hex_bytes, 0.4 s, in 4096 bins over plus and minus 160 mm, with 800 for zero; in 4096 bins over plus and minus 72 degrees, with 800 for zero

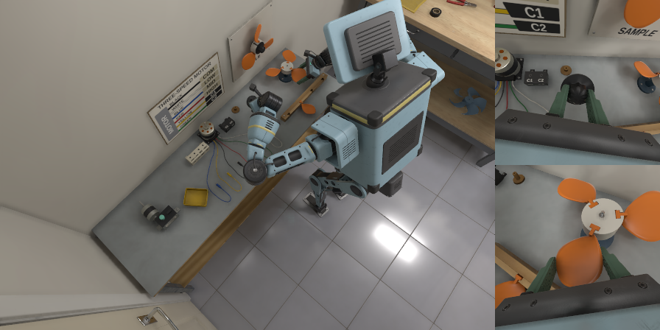R 237 1334 1088, -63 78 3, 1 -3 100, 75. L -10 1223 848, -36 76 54, 82 0 57, 32. Base. Camera 1406, -3 92 39, 100 3 0

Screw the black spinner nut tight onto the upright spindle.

8077FF8067F880080834E800800800800800800FFF800800800
